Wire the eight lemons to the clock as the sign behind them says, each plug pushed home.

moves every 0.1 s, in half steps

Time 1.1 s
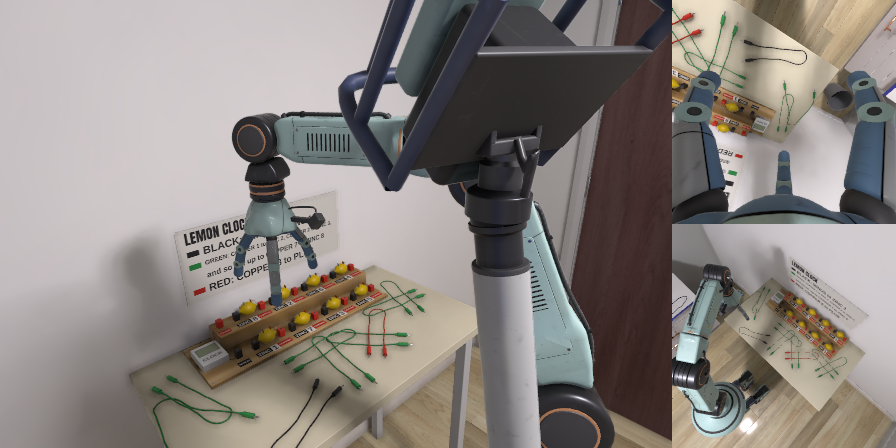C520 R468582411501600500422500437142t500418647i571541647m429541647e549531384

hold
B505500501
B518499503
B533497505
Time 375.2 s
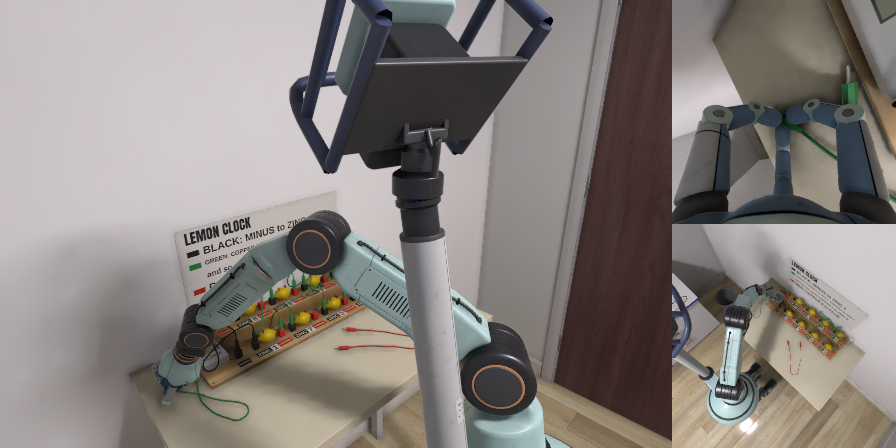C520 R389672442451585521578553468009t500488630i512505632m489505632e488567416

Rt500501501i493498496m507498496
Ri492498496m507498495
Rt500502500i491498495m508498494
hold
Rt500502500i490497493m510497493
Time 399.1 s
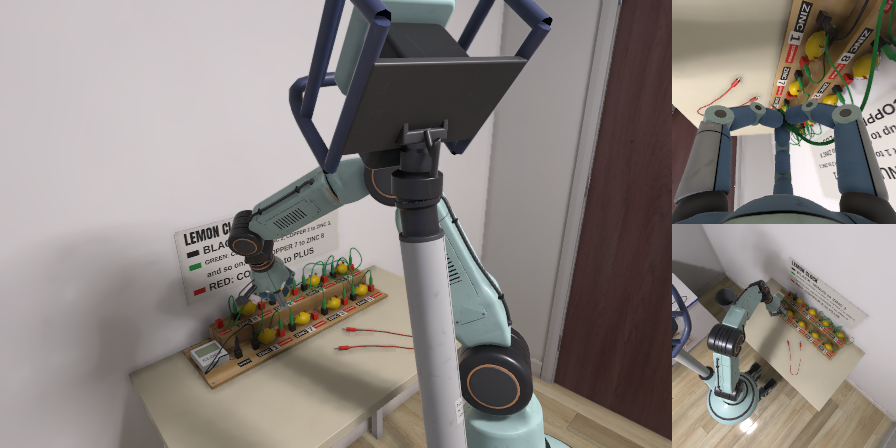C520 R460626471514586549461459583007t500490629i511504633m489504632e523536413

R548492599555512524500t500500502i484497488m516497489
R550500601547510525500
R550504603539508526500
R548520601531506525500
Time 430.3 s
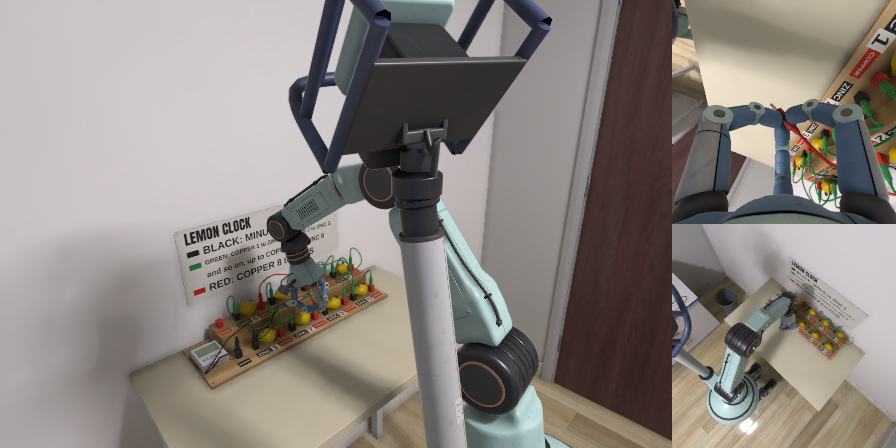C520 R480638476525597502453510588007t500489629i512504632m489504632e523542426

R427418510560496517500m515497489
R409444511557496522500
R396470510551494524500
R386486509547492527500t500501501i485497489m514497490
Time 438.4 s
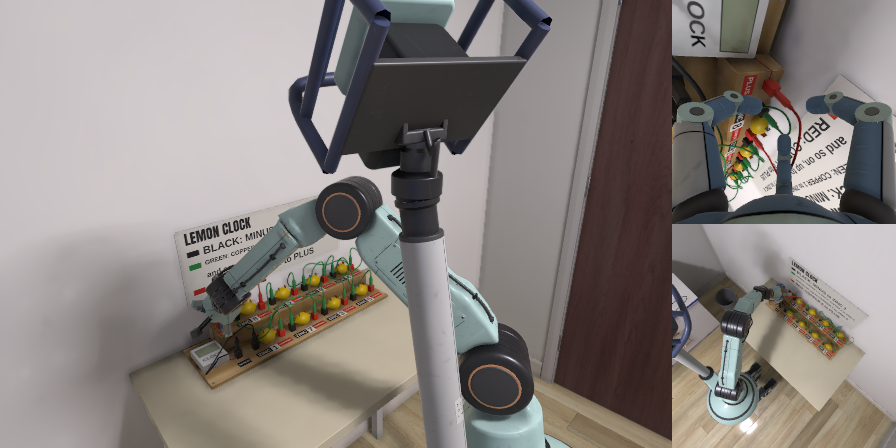C520 R414641480464562570466422552055t500465636i531518637m469518637e502552418

R533430434500500500500
R536428427
R538430425500502498500
R535440434
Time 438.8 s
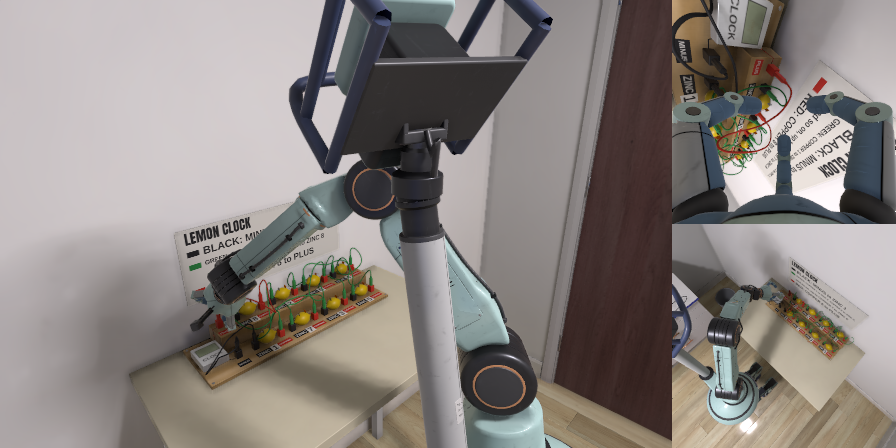C520 R421628466464562570466422552055t500465636i531518637m469518637e514541410

R530448442
R523460455
R516470466498500500500
R510482481
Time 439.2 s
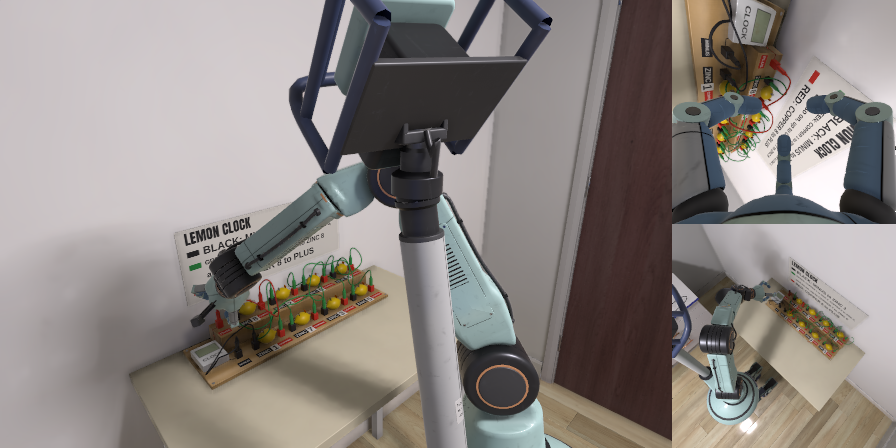C520 R427618455464562569466422553055t500465636i531518637m469518637e523535406

hold
R500500498500500500500
hold
hold
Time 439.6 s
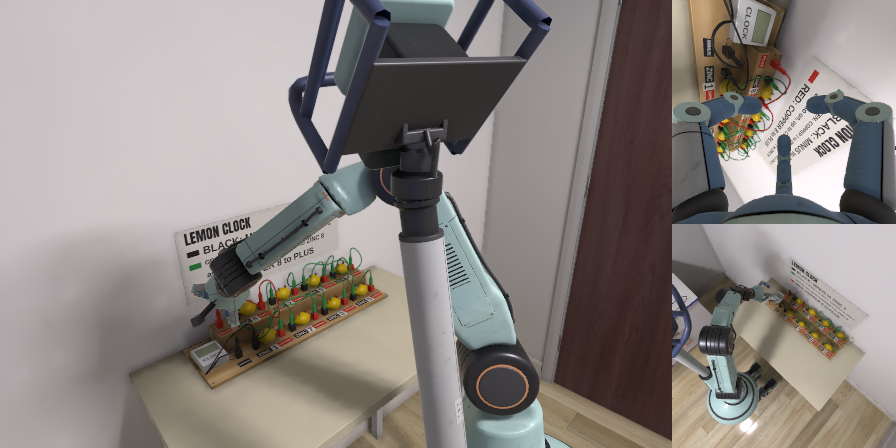C520 R427618455464562570466422553055t500465636i531518637m469518637e524535405

hold
hold
hold
hold
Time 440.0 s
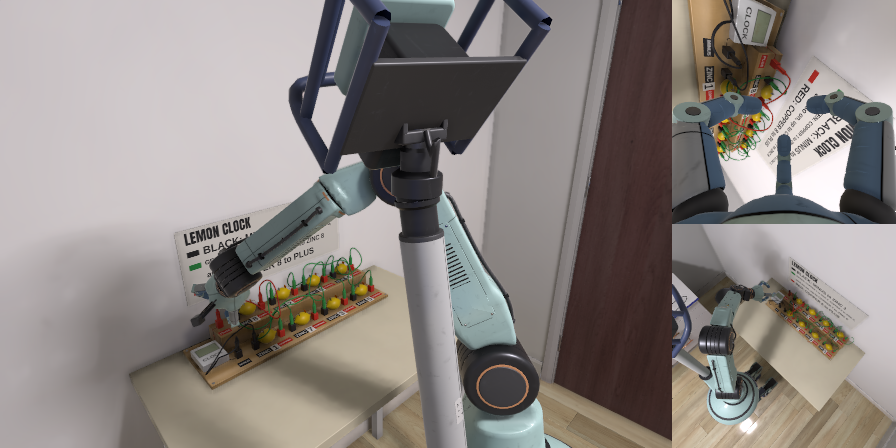C520 R427618455464562569466422553055t500465636i531518637m469518637e523535405

hold
hold
hold
hold
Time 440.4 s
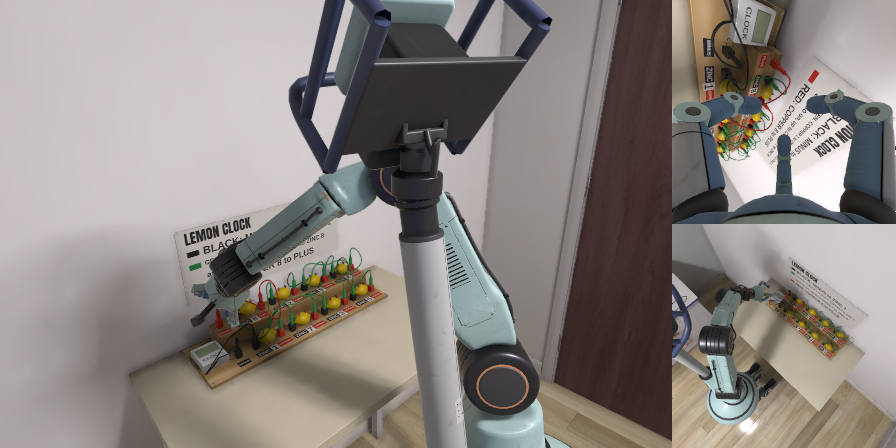C520 R427618455464562569466422553055t500465636i531518637m469518637e523535405

hold
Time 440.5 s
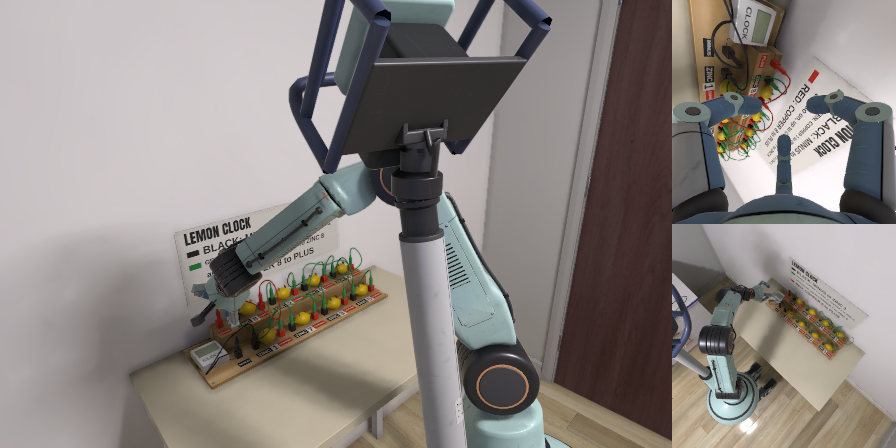C520 R427618455464562569466422553055t500465636i531518637m469518637e523535405

hold
hold
hold
hold
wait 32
done
